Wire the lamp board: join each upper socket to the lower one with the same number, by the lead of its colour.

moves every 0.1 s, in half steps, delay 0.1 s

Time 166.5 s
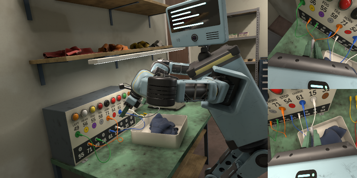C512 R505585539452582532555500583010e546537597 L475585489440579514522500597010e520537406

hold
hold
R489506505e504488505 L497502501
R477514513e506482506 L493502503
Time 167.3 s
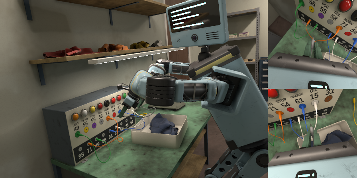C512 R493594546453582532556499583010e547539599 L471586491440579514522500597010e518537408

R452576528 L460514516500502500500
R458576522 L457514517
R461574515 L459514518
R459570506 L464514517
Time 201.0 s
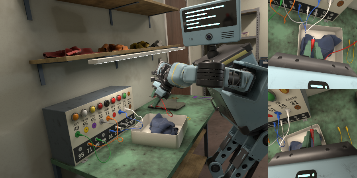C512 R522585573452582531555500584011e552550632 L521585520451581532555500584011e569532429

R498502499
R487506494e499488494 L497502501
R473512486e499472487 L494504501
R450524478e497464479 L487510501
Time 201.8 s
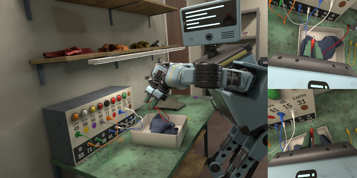C512 R505595569452582532556500583011e551545624 L516588521451582532554500584011e566534432

R455578520 L455528506500502500500
R462580525 L458530505
R465574522 L462524506
R470564519 L471520504
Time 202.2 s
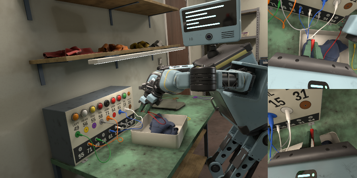C512 R495612573453582531555500583011e551555625 L506594522452582532555500583011e562537435

R477552516 L477514502
R484534509 L484510502
R490520508 L490506500
R493510503
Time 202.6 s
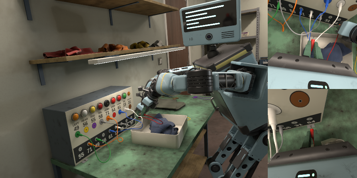C512 R491621576453582531555500583011e551559625 L502597523452582532555500583011e561539437

R494504506
hold
hold
hold
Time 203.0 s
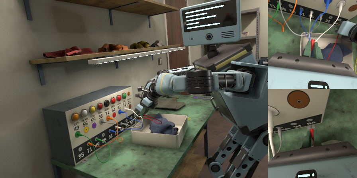C512 R490622577453582531555500583011e551560625 L502597523452582532555500583011e561539437

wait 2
R497500501502500501500
R492500502
R491500503501498503500
R489500505
R491500506
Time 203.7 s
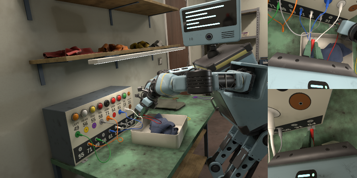C512 R489622577451582531555500584011e551560625 L502597523452582532555500583011e561539437

R491500506
R491500506
R491500506
R491500506
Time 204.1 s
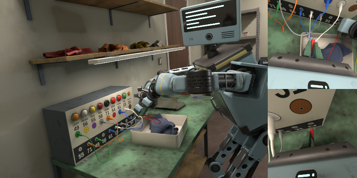C512 R487622578451581531555500584011e551560625 L502597523452582532555500583011e561539437

R491500506
R491500506
R489500505
R488500507
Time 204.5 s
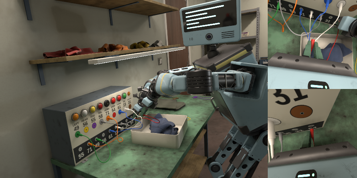C512 R485622580452582531555500584011e551560625 L502597523452582532555500583011e561539437

R486500507502500501500
R483500510
R484500509
R481500511
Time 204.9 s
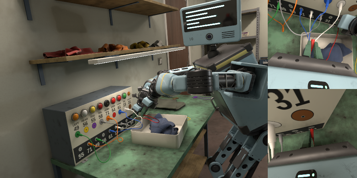C512 R484622580453582532555499584011e551560625 L502597523452581532555500583011e561539437

R479500513
R475500515
R473500515
R472502517
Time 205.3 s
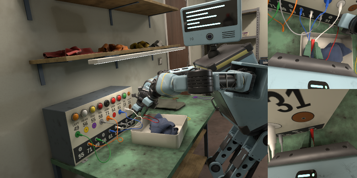C512 R483622581453583531555499584011e551561625 L502597523452581532555500583011e561539437

R497502501500500500500
R496502502501500503500
hold
hold
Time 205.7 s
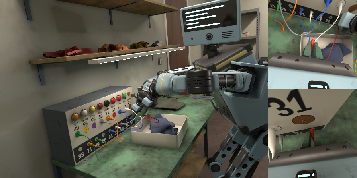C512 R483622581453582532555499584011e551561625 L501597523452582532555500583011e561539437

hold
hold
R497500501501500503500
R501500498
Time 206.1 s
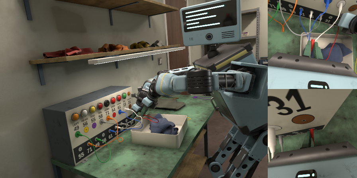C512 R483622581452582532555499584011e551561625 L502597523452582532555500583011e561539437

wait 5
R502500497
hold
hold
R502500497500500500516
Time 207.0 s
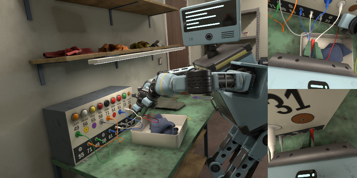C512 R483622581452581532555500584011e551561625 L501597523452582532555500583011e561539437

hold
hold
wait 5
R499500502
hold
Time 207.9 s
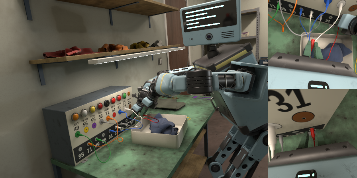C512 R483622580452581532555500584027e551561625 L502597523452582532555500583011e561539437

hold
hold
R508484496 L500484500
R517464490 L497468501
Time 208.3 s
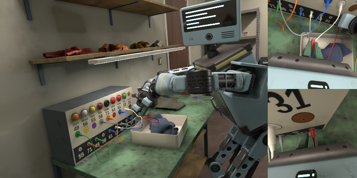C512 R484621580452581532555500584027e551560625 L501596523452582532555500583011e561539437

R530438481 L484456506
R542420478e500454507 L463460511
R560410473500496500500e500444510 L431484523
R578410473500488500500e506446523 L404512531
